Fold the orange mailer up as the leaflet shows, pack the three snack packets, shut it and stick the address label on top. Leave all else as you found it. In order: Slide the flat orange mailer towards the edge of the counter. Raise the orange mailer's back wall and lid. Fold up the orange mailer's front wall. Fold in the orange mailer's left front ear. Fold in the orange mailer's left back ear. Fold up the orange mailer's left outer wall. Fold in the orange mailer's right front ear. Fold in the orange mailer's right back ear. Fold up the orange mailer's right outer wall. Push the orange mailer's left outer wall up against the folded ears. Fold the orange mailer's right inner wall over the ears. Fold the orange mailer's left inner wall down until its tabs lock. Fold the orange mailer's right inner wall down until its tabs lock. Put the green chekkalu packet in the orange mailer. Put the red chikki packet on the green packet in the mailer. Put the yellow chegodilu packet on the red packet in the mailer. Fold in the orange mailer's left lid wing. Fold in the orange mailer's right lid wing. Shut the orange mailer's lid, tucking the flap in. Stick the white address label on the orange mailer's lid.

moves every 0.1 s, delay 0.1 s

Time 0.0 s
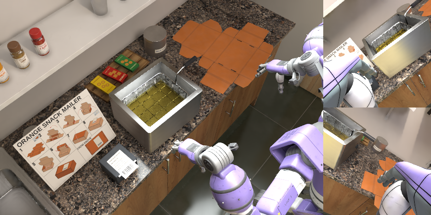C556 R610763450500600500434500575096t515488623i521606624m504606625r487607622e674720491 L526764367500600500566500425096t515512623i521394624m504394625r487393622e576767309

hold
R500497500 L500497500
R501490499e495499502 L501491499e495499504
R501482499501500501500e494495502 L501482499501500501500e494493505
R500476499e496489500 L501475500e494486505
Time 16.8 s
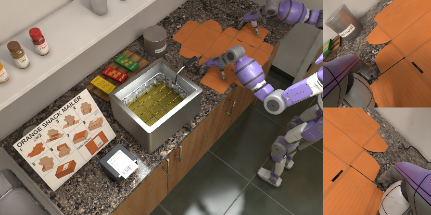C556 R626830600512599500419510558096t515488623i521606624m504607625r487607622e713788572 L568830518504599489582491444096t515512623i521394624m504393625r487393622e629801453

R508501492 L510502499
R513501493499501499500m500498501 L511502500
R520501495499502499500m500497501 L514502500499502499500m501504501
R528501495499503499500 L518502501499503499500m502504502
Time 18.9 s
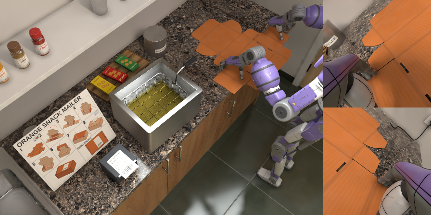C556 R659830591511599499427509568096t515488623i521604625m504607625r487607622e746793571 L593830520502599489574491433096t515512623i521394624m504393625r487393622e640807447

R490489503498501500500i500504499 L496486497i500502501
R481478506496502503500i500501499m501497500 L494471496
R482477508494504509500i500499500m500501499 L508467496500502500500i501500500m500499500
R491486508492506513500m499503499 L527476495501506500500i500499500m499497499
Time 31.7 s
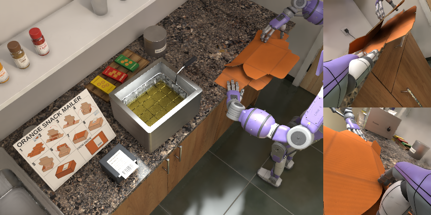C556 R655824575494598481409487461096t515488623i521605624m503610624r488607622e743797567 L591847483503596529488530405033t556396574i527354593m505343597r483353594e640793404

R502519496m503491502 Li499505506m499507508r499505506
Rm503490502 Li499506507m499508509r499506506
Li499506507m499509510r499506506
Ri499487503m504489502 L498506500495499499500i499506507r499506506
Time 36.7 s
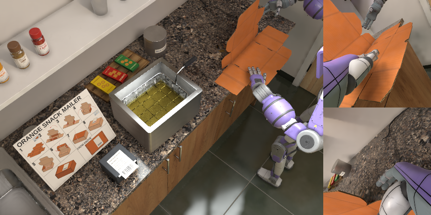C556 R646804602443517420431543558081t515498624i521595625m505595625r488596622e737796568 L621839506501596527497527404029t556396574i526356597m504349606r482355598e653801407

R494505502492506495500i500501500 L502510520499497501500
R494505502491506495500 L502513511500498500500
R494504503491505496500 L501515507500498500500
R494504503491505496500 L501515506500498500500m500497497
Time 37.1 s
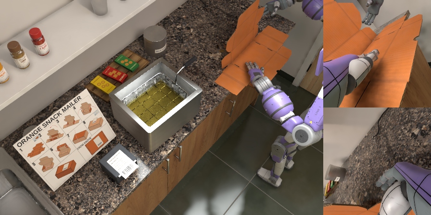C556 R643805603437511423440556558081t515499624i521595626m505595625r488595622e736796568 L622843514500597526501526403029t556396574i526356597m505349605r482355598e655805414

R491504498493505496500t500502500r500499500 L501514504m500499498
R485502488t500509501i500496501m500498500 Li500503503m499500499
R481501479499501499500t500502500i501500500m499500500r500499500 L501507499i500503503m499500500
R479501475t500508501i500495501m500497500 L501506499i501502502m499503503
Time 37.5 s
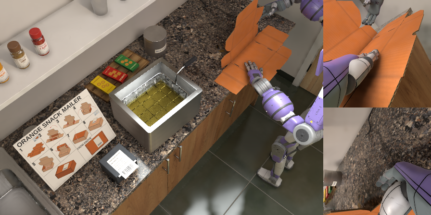C556 R639806602433508426445562556078t515501625i521594626m505594625r488595622e734797567 L622846516499596528503528404033t556396574i526355595m505343598r482353595e656805415

R480501476t500496499i500500499m500499500 Li501503502m500504504
R480500477500500499500 Li501503503m500506506r501503503
R481500478499500498500t500501499i500500499m500496500r500495500e489506490 Lm500503504r501503504
R482500481497500497500t500505500i500496500m500495500r500489500 Li501505506m500504505r501504505
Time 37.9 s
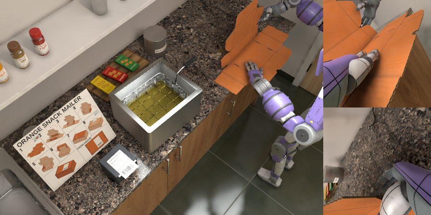C556 R631807591433509426446563556075t515502624i521592625m504593625r488594622e732800563 L622846516499596529503529404032t556396574i526355594m504343597r482353595e656805415

R486501486495501495500t500506500i500494500m500495500r500495500 Lm499505506r501505505
R491502492493501493500t500505500i500495500m500495500r500495500 Lm499505506r501504505
R494503496491501490500t499504500i500495500m500495500r500497500 Li501503504m499505506r501505505
R495503500489501488500t500507500m500498500 Li501504504m499506507r501505506
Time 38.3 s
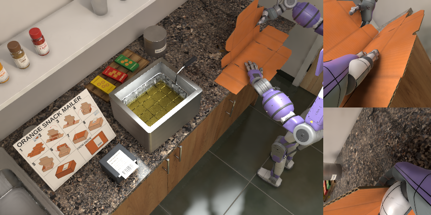C556 R625807585433508426452571551064t516508624i521587625m504587625r488586622e727801561 L622846516499596529503529404032t556396574i527355595m504344598r482354595e656805415

R496503502488501487500t501521498i500488500m500495499r500496500 Li501504505
R496503503488502487500t502532494i500483498m500492498r500495500 Lm499506508r501505506
R496503503488502487500t501520497i500489499m500495499r499496500 Li501504505m499507508
R495502504488501487500i500492499m500491500 Li501505505m499508509r501505506
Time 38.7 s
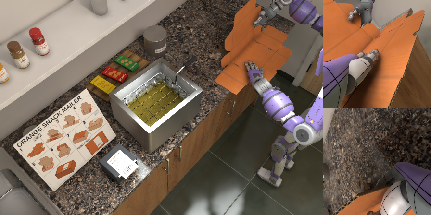C556 R623808586433508426469587538028t516532622i521571624m504578624r489583622e721796566 L622846516498596529503529404031t556396574i527356596m504344599r482354597e656805415

R495503504488501487500t500500501i500497500r499498500 Li501505505m499509510r501505506
R495503503488501487500t500498501i500498500m500494500r499499500 Lr501505505
R495502503488501486500t501498501m500497500 Li500504505
R494502503488501486500t501497501i500501501r498500500 L501508498495500499500i500505505r500504503
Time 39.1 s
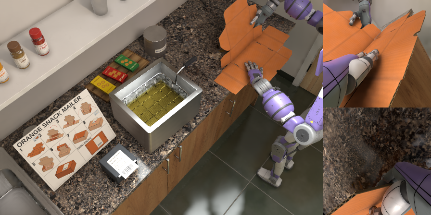C556 R621809588433508426485596524022t514532623i521567624m504571624r489584622e715792569 L622845517498595530503530405030t556396574i527357597m505346601r483355598e656805414

R495501503490501489500t502497501r498500500 Li500504505m499508509r500504504
R497500500494501494500t502497501i500502501m500500501r498500500 Li500503504
Rr498500500 Lm499508508r501505505
Rt503498500r498500500 Lm499509509r501504505
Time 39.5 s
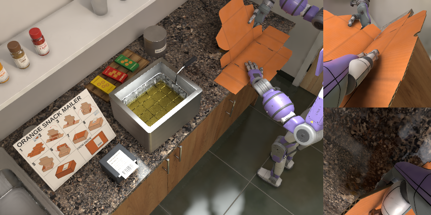C556 R620810589433508426499599511027t513527624i521569625m504570625r489587621e709786572 L622845517498595530503530405030t556396574i527357597m505346601r482356598e656805414

R500499498502499502500t503497500i500502500m500502500 L500504496i500504504
R502498497507499507500t502490501i500509500m500509500r498501500 L500498494494502499500m498509508
R503497496510499512500t502482501i500517500m500517500r498503500 L499492492r500503503
R504496496512498514500t501480500i500518500m500517500r499504500 L499489490496502500500r500503502
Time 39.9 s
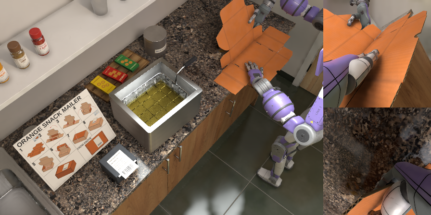C556 R620810588433509426495599516035t514523624i521572625m504573625r489588621e711788571 L622844516499596529502529404028t556396574i527359599m504348603r483357600e655805414

R505496496512498514500t500484500 L500488490498502500500i500498498m499504504r500499498
R505497497512499514500t500493500 L502489490499502499500i500496496m500499500r500496496
R504498497512499514500 L504492488500503499500m501494495
R504498496512498514500 L506495486501503500500i500498498m501494494r500497498e503492485
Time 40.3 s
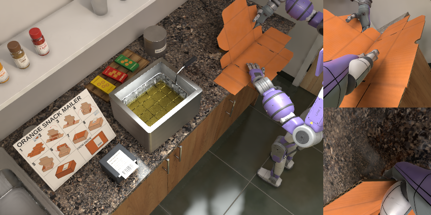C556 R622808587433508426475591533073t515502625i521590626m504590625r488591621e719794567 L622840512500596527500527404025t556396574i527358599m503354609r483358600e653802410

R506497499512498513500t500497500i500505500m500505500r500504500 L507497485502503500500m501495495e506492484
R510498504511499512500 L509499484502503500500i500500499
R517498513508499510500 L509500484502503500500
R525499526505499506500 L509500484502503499500
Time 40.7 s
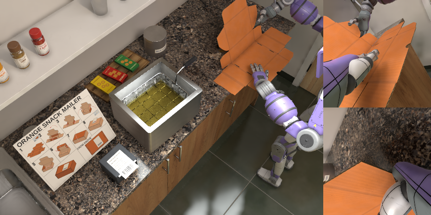C556 R625807587433509426457577547079t515500625i521594626m504594625r487594621e725799564 L625838505501596529495529404030t556396574i527357597m504347602r483355598e655798403

R532499536503500504500 L508500484501503499500
R536500540503500504500 L508500484502503500500
R529500532 L507500488502502500500
R515499517501500501500 L504500493
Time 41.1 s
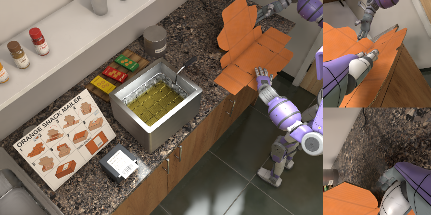C556 R637806600433508426451570552081t515499625i521595626m504595625r487595621e732797568 L629838499503595532491532406030t556396574i527356596m504347602r483355598e656793396

R503500504
hold
hold
hold
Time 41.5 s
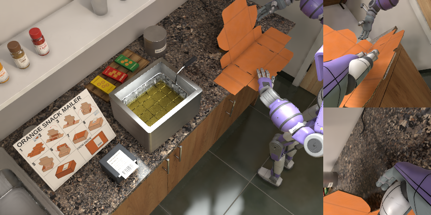C556 R641806605433508426450569553081t515499625i521595626m504595625r487595621e733795569 L630837497503594533490533406030t556396574i527356596m504347602r483355598e657792394

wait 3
B496501499
B485504497
L501500499 B471508494
R502497496 B462510493
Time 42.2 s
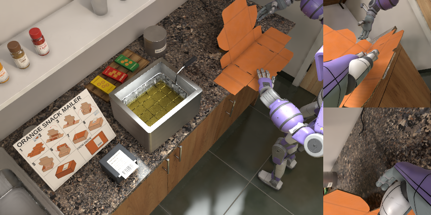C556 R642806604433508426451569553081t515499625i521595626m504595625r487595621e735795567 L631838496504595532490532406030t556396574i527356596m504347602r483355598e658792392

B463509493
B474506495
hold
hold
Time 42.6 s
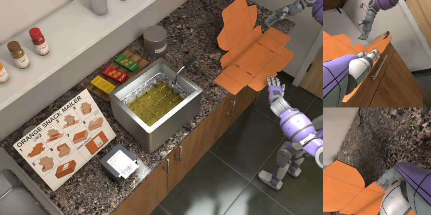C556 R655805590431508428451569554081t515499625i521595626m504595625r487595621e746795553 L641837483504594533488533406030t556396574i527356596m504347602r483355598e665792380

hold
hold
L502500498500501500500
L501500499
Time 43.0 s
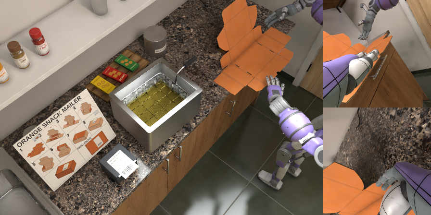C556 R653806592432508428452569554081t515499625i521595626m504595625r487595621e745795554 L640838485504594532488533406030t556396574i527356596m504347602r483355598e665792381

hold
hold
hold
R499500497508494501500t500497500i500503500m500503500r500503500 L503500500
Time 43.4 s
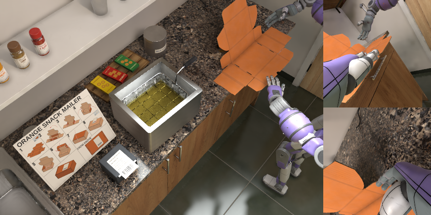C556 R653806592432508428452569554081t515499625i521595626m504595625r487595621e745795554 L640838485504595532487533406030t556396574i527356596m504347602r483355598e664792381

R498501495516488503500t500492499i500505500m500508500r500507500 L506501500501501500500
R497501494519486503500t500490498i500510499m500511500r500511500 L507502501
R498501494519487503500i500507499 L507502500
R498500493519486503500i500504499 L507501500501501500500
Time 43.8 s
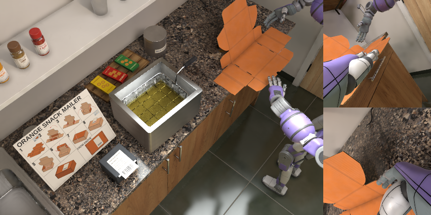C556 R653807590442520421442557558095t515492624i521601625m504603626r487603621e744794556 L642838485505594533486533407030t556396574i527356596m504347602r483355598e665792381

R498501493519486503500 L507501500
R497501493519486503500 L507502500501501499500
R497501493519486503500 L507502500
R498501492519487503500 L507502500501501500500
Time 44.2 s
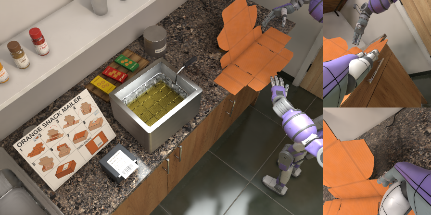C556 R652807587457541420427537558096t515488623i521603625m504606625r487607621e742792558 L645838485505594534485535407030t556396574i527356596m504347602r483355598e667792380

R498501492519487503500 L507501501
R498501492519486503500 L506501501
R498501492519486503500 L506502500500501500500
R498501491519486503500 L506503500501501500500
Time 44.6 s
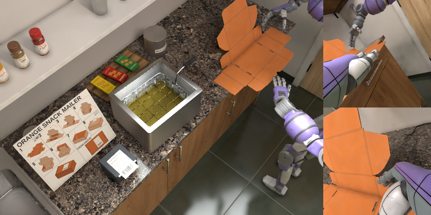C556 R652809583470562427415517550096t515488623i521603625m504606625r487607621e742791559 L648839485506593535484536408030t556396574i527356596m504347602r483355598e668792380

R498501491518486503500 L505503500
R498501491519486503500 L505503500
R498501491519486503500 L504504500500501500500
R498502490519486503500 L504504500
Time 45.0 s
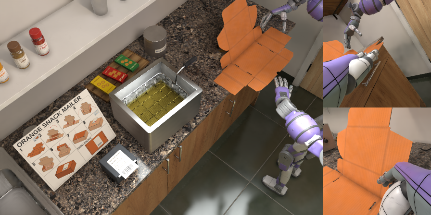C556 R652810580481579442406501533096t515488623i521603625m504606625r487607621e742791559 L650840485506593536484536408030t556396574i527356596m504347602r483355598e670792380

R498502491519487503500 L503504500
R499502490519486503500 L503505500501500499500
R499502490519486503500 L503505501
R499502490519486503500 L502506501
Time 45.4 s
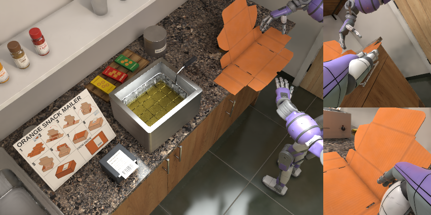C556 R651811577487592464401490512096t515488623i521604625m504606625r487607621e743791559 L652842485507593536483537409030t556396574i527356596m504347602r483355598e670792380

R499502490518486503500 L501506500
R497503489517486502500 L501506500500501500500
R493505487515484501500t500508502i500498501m500497500r500497500 L502506500
R487507485511482500500t500510502i500496501m500492500r500491500 L501506500
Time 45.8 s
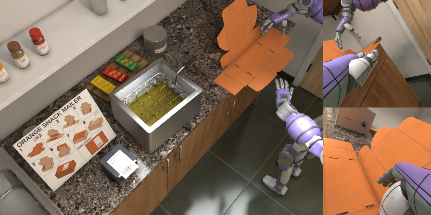C556 R650813573488599490402487484096t515488623i521604625m504606625r487607621e744791559 L653845485507593537482538409030t556396574i527356596m504347602r483355598e671793381

R482508482507480499500t500509501i500496500m500489500r500493500 L500507500
R477510479505479497500i500496500m500495500r500495500 L499507500
R474511477504478495500i500497500m500496500r500496500 L499507500
R472511477503477495500t500502500i500499500m500499500 L500507500
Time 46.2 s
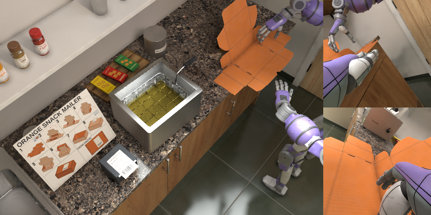C556 R643816566492600497410491458084t515499624i521598626m504597625r487599621e736789559 L653848485507593537482537409030t556396574i527356596m504347602r483355598e671793381

R474512479502479495500t500509501i500496501m500496500 L500507500
R481523483502484496500t500499500i500498500m500499500 L500507500
R490532490501491498500t500497500 L500507500
R496529496 L501507500
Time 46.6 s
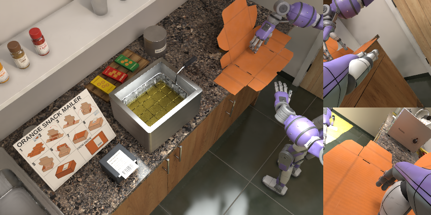C556 R633823557499600500426499433076t515503625i521595626m504594625r487596621e719785557 L653851485507593537482538409030t556396574i527356596m504347602r483355598e671794382

R499519499500499500500 L501507500
R500514500 L500507499
R501513500 L499507500
R502514501m499502501
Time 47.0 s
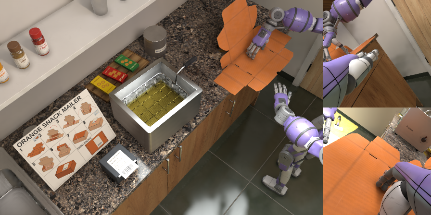C556 R632831556499600500429499430081t515498624i521595626m505593625r487596621e717787555 L653854485507593537482538409030t556396574i527356596m504347602r483355598e671795383

Rt500502500m499503501 L499502501
Rm499504501
Rt500503500
Ri500500499m498505501
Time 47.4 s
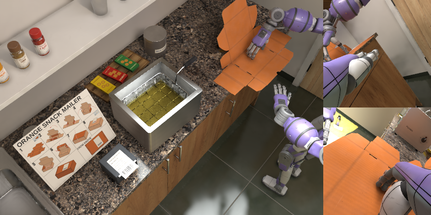C556 R632831556499600500429499430082t515497624i521595626m505593624r487596621e717787555 L653855485507593537482537409030t556396574i527356596m504347602r483355598e671795383

Rm498505502
Rt500504501 L498498502
Rm498506502 L497498503
Ri500500501 L496498503
Rt500504501
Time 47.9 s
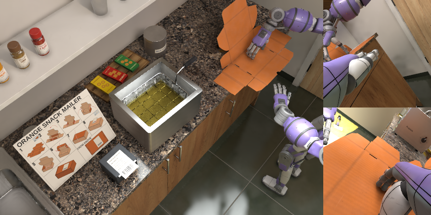C556 R632831556499600500429499430081t515497624i521595625m504593625r487596621e717787555 L653855485507593537482537409030t556396574i527356596m504347602r483355598e671795383

Rt500505501m498507502
L499500501
L499500502
Rm498508502 L495502511501499500500
Rm497508502 L490504522502498500500e499514519
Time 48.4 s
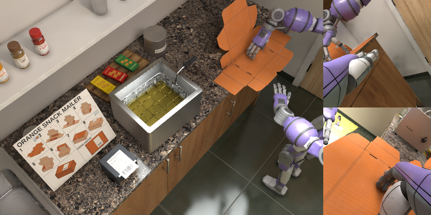C556 R632831556499600500429499430081t515498624i521595626m504594625r487596621e717787555 L653854485507593537482537409030t556396574i527356596m504347602r483355598e671796383

L487505528502498500500e498517524
L486505530502499499500
Rm497508501 L488502527502499499500i500500501
Rm497509501 L489496522
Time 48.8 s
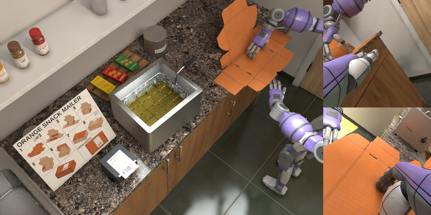C556 R632831556498600500429499430080t515499624i521595626m504594625r487596621e717787555 L648857496507592540484540410030t556396574i527356596m504347602r483355598e669802393

Rt500505500 L493485513500501500500
L495474504498503501500r500503503
Rm497509501 L496468500497504501500i500500499
Rt500504501m497509501 L495468500497504501500r500502501
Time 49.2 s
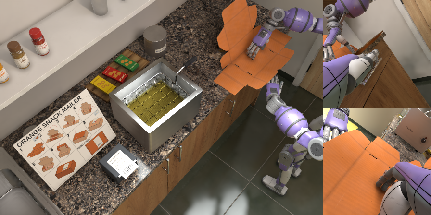C556 R632831556498600500429499430080t515499624i521595626m504594625r487596621e717787555 L646851501507592539483540410030t556396574i527356597m504347602r483356599e665803396

L492468503496503501500i500500499r499499498
L489470507495501501500r499496495e485500508
Rm498509501 L486471511493500501500r499494493e483502515
L484473513492499501500r498492491e479502520
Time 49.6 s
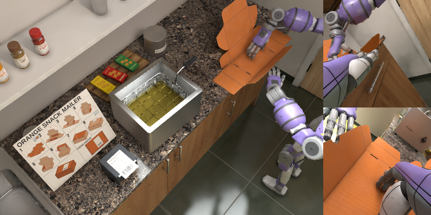C556 R632831557498600500429499430080t515500625i521595626m503595625r487596621e717787555 L643838502507594532479533408030t556396574i527357596m504347602r484361604e659801397

Rm499508501 L481477517491498502500r496491490e475502527
Rt500501500 L478483520488497503500r495490489e473503534
Rm501508500 L477491522486496503500r494491490e474502540
L478501521485495502500r494494492e478501541
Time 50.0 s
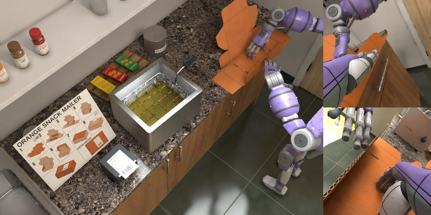C556 R632831557498600500428499430079t515501625i521595626m502596626r487596621e717787555 L636829507503598518480518404030t556396574i527357596m504347602r486356598e648802408

Rt500500501m501507500 L485504514490496501500r493498496
Rt499500500 L493503507r493499498
Rm501507501 L497501502499499500500r493499498
Rt499498500i500501500m501505501 L499501500r494500500
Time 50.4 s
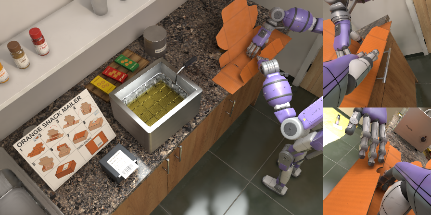C556 R632831557499600501428500430079t516501625i521595626m503596625r487596621e717787555 L630829512501600504484504401030t556396574i527357596m504347602r483351591e642802419

Rt500504500i500498500m501499500 L505500494505501499500
Rt500509500i500495500m501497500 L512499486511503498500r497502502
R503514499m501497500 L519504480515504497500r498502503
Rt499508501 L522513479515503496500r500503505
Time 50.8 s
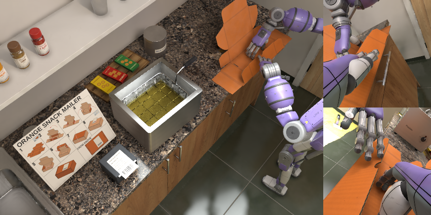C556 R631831557499600501428500430080t516500624i521594626m503595624r487596621e717787555 L633828510502599512482512402030t556396574i527357596m504347602r479350590e645802413

Rt499506501i500497501m501498501 L522521479511500497500r501504506
R504514500500500499500t499505501i500498500m501499501 L517525481506498498500
Rt500503501i500499500 L505521478501496499500r501508512e521494476
R503514500 L491512472497495499500e510490478
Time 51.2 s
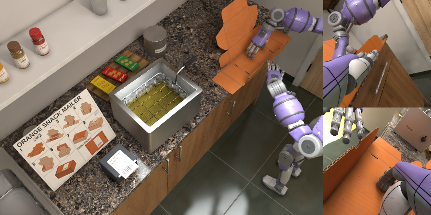C556 R631831556498600501428499431080t515499624i520594626m503594625r488596621e717787555 L642834502505595531481531407030t556396574i527357596m504347602r481345583e657801397

Rt500502500i501500500 L481504468494495499500r496513518
Rt500502500m501500501 L477501468493494499500r495513518
Rt500501500 L482501478r495514518
L491504491r495515519
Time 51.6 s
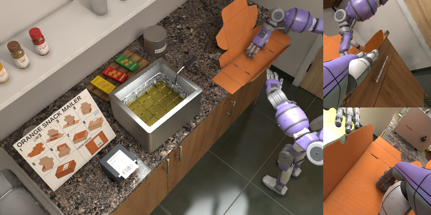C556 R631831556498600501428499431080t515499624i521594625m503594624r487596621e717787555 L637834489502596530485530406030t556396574i527357596m504347602r487347587e659794386

Lr493514517
Lr497503503
Ri500501500 Lr500497496
Lr501495495
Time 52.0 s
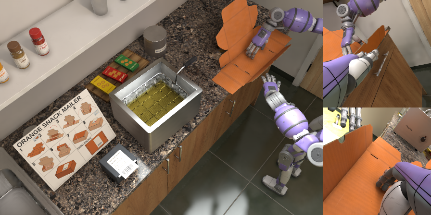C556 R631831556498600501428499431080t516498624i521593625m504594624r487596621e717787555 L635835487503596527488527404030t556396574i527357596m504347602r481361604e658793385

Lr501495495
L500501500
hold
L500501500r500499499
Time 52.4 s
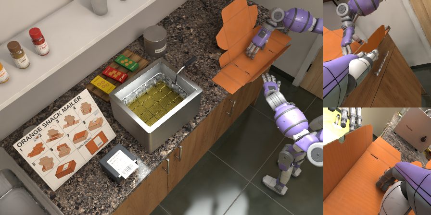C556 R631831556498600501428499431080t516499624i521593625m504594625r487596621e717787555 L635835487503596526488526404030t556396574i527357596m504347602r482355598e658793385

Lr500500499
hold
R502511502 L501502503500501500500
R496503505499502498500 L506506509502504499500
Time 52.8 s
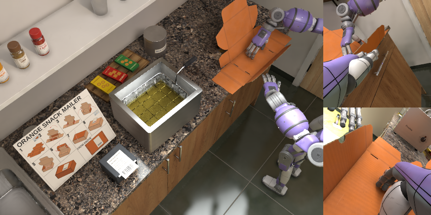C556 R631831556498600501428499431080t516499624i521593625m504594624r487596621e717787555 L635835487503596526488526404030t556396574i527357596m504347602r482355597e658793385

R493500507499503499500 L510508515505506499500
R494503506500503500500 L511509519505506499500
R498507502t499499500i500501500 L511509520505506499500
R501511500m499501500 L511509521504506499500
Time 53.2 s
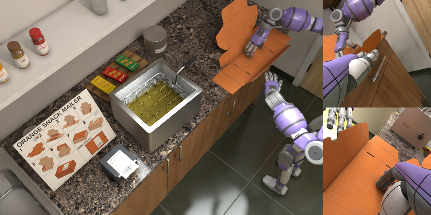C556 R629831558499600500426499432079t515500624i521594625m505594625r487596621e715786555 L639838492506595531481531407030t556396574i527357596m504347602r482355597e658796388

R501514501 L506504520502504499500
Rm498502501 L498493516499502500500
Rm498503501 L491483511496500501500
Rm498504501 L488479510494500501500e485501514
